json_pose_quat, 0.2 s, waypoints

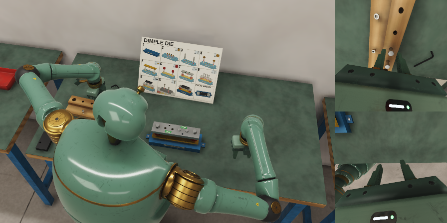R 406 -342 171, 0 0 -100, 51 -86 0, 49. L 415 414 84, 0 0 -100, 97 24 0, 30. Base. Camera -340 -391 1352, 54 29 -79, 48 -88 0
{"right": {"position": [0.406, -0.342, 0.171], "rotation": [0.000, -0.965, -0.263, 0.000], "gripper": 0.049}, "left": {"position": [0.415, 0.414, 0.084], "rotation": [0.002, -0.618, -0.786, 0.000], "gripper": 0.030}, "base": [0.000, 0.000, 0.000]}

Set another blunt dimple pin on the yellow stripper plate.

{"right": {"position": [0.405, -0.342, 0.171]}, "left": {"position": [0.415, 0.413, 0.075], "rotation": [0.001, -0.619, -0.786, -0.001]}}
